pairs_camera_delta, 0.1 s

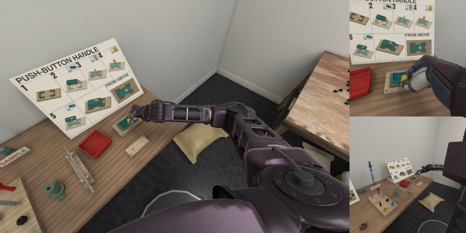R -199 15 616, -59 60 54, -30 -78 54, 4, tips 13 28 104, 13 51 105, 6 38 52, -8 35 47, -18 35 43. Base. Head -18 55. Camera 1349, 0 -57 -82

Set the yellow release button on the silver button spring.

position x=-15 y=-13 z=+21 rotation rx=+0.2 ry=+0.0 rz=+0.1 grip=-4 thumb thumb_x=+1 thumb_y=+9 thumb_z=-3 index index_x=+1 index_y=-9 index_z=-3 middle middle_x=+0 middle_y=+0 middle_z=+1 ring ring_x=+0 ring_y=-1 ring_z=+1 little little_x=+0 little_y=+0 little_z=+0 | base forward=+0 left=+0 turn_left=+0.0 | head pan=+0.1 tilt=+0.0
